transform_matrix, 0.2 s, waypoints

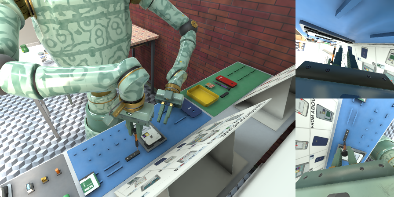R 498 -74 119, 1 0 -100, -85 -53 0, 17. L 464 72 51, 46 -77 -45, 86 51 1, 16. Base. Camera 793 -236 542, -62 45 -64, 59 80 -1
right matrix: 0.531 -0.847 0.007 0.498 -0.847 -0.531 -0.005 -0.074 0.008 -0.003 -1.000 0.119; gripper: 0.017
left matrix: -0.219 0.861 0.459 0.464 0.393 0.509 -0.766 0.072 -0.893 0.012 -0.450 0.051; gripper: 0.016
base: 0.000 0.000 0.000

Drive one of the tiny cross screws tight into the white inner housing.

right matrix: 0.531 -0.848 0.008 0.498 -0.848 -0.531 -0.004 -0.074 0.008 -0.005 -1.000 0.120; gripper: 0.000
